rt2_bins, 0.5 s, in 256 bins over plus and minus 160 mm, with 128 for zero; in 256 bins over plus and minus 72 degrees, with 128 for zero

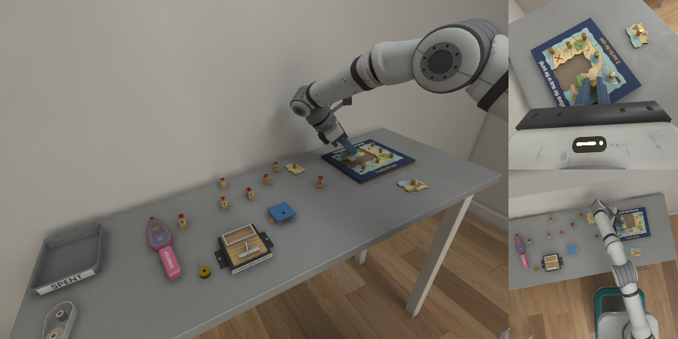R 693 65 62, -22 -64 -74, -95 32 0, 11. Camera 84 527 465, 83 -19 -53, -28 -96 -9

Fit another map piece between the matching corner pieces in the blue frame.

0 127 127 120 128 128 128 255
